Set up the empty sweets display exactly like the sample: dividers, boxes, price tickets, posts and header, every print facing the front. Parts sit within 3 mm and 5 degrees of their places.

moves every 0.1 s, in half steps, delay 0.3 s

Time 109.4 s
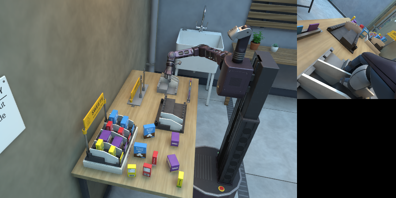C536 R552723630498600493478493403000t513534604i519545605m507544605r492534548l483533546e620670662

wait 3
R500478498
R500456496
R500440496
R501436490
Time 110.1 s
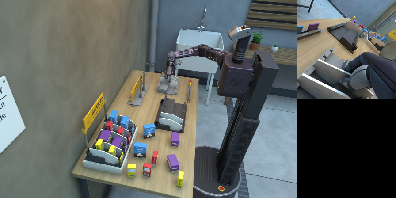C536 R552722630498600493478493403000t513534604i519545605m507544605r492534548l483532548e620669662

R501438460
R504448420e490480499
R503470388e477488493
R503490371e467498488
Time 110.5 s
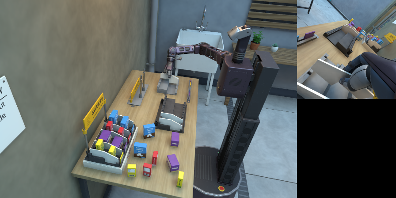C536 R552710627498600493478493403000t513534604i519545605m507544605r492534548l483532548e620666662

R502504365e454506480
R502506363
R504504364
R504504364
